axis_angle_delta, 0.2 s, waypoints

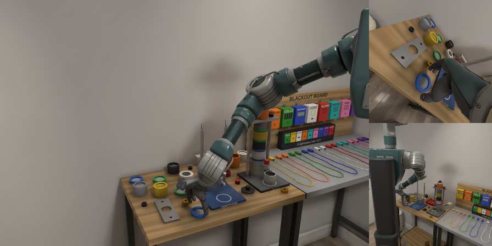R 511 29 39, -9 -16 -98, 89 -46 -1, 72, tips 15 3 125, 24 90 126, 6 91 125, -10 40 66, -21 39 59. Base. Camera 93 777 595, 51 -81 -29, -85 -53 -1

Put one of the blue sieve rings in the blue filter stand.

position: -0.1 0.1 -1.2; rotation: -0.26 -0.97 0.00 0.4; gripper: 7.3; thumb: 0.0 0.0 0.0; index: 0.0 0.0 0.0; middle: 0.0 0.0 0.0; ring: 0.1 0.0 0.0; little: 0.0 0.0 0.0
base: 0.0 0.0 0.0
